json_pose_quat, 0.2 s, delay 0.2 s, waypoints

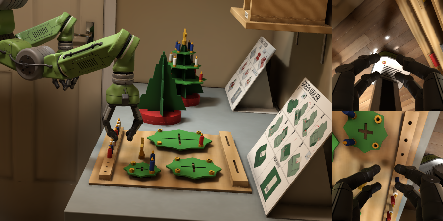R 302 -556 97, 1 -1 -100, -93 37 -1, 23, tips 18 -20 147, 18 20 146, -18 20 147, -18 -20 147. L 439 199 64, -1 0 -100, 35 -94 0, 26, tips 18 21 146, 18 -21 147, -18 -21 147, -18 21 147. Base. Camera -411 -1868 578, 53 81 -26, 84 -53 6
{"right": {"position": [0.302, -0.556, 0.097], "rotation": [0.003, -0.559, 0.829, -0.006], "gripper": 0.023, "thumb": [0.018, -0.020, 0.147], "index": [0.018, 0.020, 0.146], "middle": [-0.018, 0.020, 0.147], "ring": [-0.018, -0.020, 0.147]}, "left": {"position": [0.439, 0.199, 0.064], "rotation": [0.002, -0.984, -0.176, 0.002], "gripper": 0.026, "thumb": [0.018, 0.021, 0.146], "index": [0.018, -0.021, 0.147], "middle": [-0.018, -0.021, 0.147], "ring": [-0.018, 0.021, 0.147]}, "base": [0.000, 0.000, 0.000]}

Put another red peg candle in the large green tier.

{"right": {"position": [0.269, -0.555, 0.087], "rotation": [0.001, -0.581, 0.814, -0.001], "thumb": [0.018, -0.020, 0.146], "index": [0.018, 0.019, 0.146]}, "left": {"position": [0.440, 0.199, 0.063], "rotation": [0.001, -0.985, -0.172, 0.002], "thumb": [0.018, 0.021, 0.147]}, "base": [0.001, 0.000, 0.000]}
